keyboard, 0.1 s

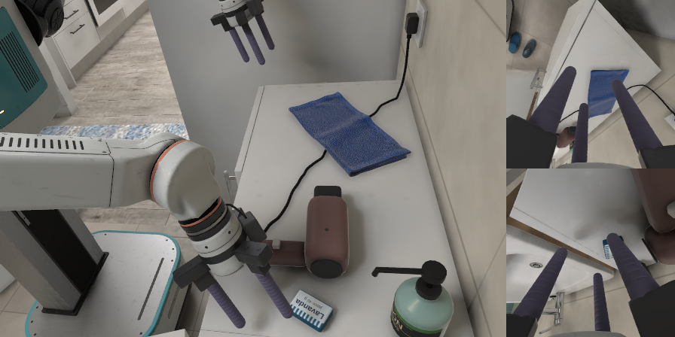R -53 511 282, 35 91 -24, 14 21 97, 72. L -39 404 897, 29 96 -3, 76 -21 61, 65. Camera 563, -9 65 75, 99 13 0

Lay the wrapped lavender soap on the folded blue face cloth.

R> d14 f1 e1 x3 L> a1
